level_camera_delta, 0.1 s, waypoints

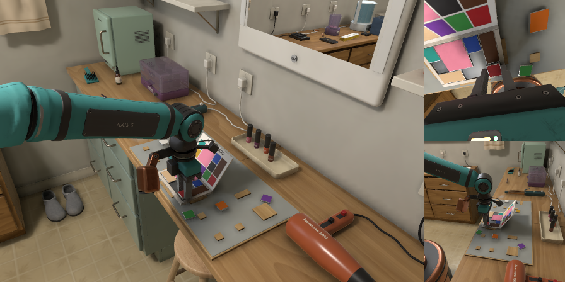R -61 625 724, 0 100 0, 54 0 -84, 28. Base. Camera 663, 2 53 85, 100 -3 0

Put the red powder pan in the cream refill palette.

R500506500500501500496 B500500500
